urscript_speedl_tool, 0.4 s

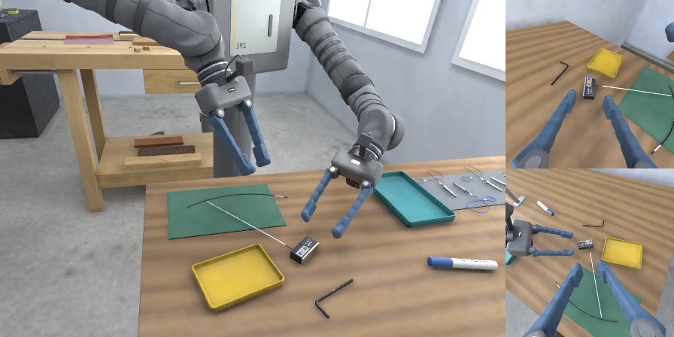R 22 317 552, 46 80 -39, -64 0 -76, 30. L 167 430 528, -54 56 -63, -76 0 66, 56. Camera 476, 3 51 86, 100 -6 0

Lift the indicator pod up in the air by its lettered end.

speedl(in_tool([0.000, 0.000, 0.000, 0.00, 0.00, 0.00]), a=5) # right
rq_move(193) # right
speedl(in_tool([0.001, 0.000, 0.002, 0.00, 0.00, 0.00]), a=5) # left
rq_move(140) # left
